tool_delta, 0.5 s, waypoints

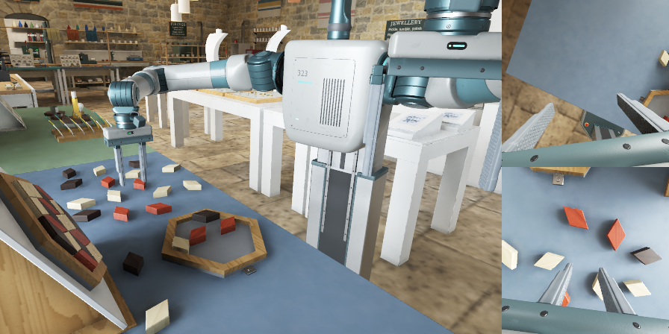R -354 382 956, 0 100 0, -82 0 -57, 53. L 226 142 401, 0 100 0, -95 0 31, 128. Base. Camera 458, 1 33 94, 100 -2 0

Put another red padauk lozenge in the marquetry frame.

R316536519500499465500 L500500500500500500500 B500500500
